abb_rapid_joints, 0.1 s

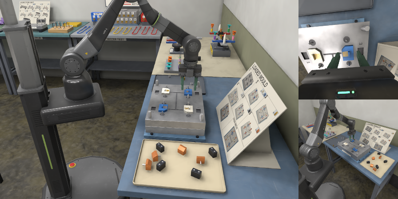R joints 10 49 74 0 56 -77, 605 -167 116, 0 0 -100, 92 -40 0, 53. Torso joints 505. Base. Camera 104 -1207 687, 23 84 -49, 96 -28 -2
MoveAbsJ [10.5,49.4,74.5,0.0,56.2,-77.1], vmax, fine, tool0;
g_MoveTo 53.0;
Set_torso [504.5];
Set_base [0.0,0.0,0.0];

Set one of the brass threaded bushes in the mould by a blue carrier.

MoveAbsJ [7.9,49.0,71.2,0.0,60.0,-74.5], vmax, fine, tool0;
g_MoveTo 26.0;
Set_base [-0.1,0.2,0.0];
